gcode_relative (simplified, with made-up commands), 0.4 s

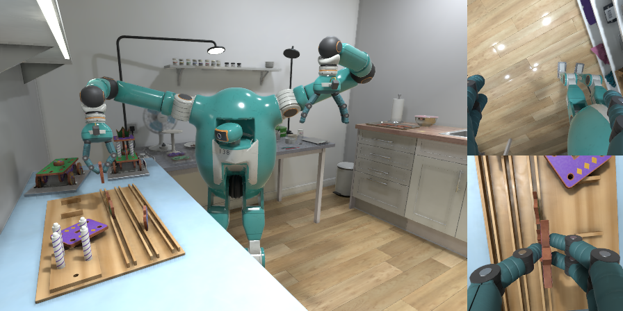R 445 -428 153, 24 12 -96, 49 -87 2, 4, tips 0 -10 145, 12 11 147, -12 11 147. L 316 313 299, 0 0 -100, 0 -100 0, 126, tips 0 75 145, 12 -74 147, -12 -74 147. Base. Camera 1284 19 414, -97 -2 -25, -2 100 0

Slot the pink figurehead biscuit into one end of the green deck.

T1 G91 G1 X-63.6 Y-71.3 Z2.8 A-0.3 B-0.1 C-2.9 S0.0
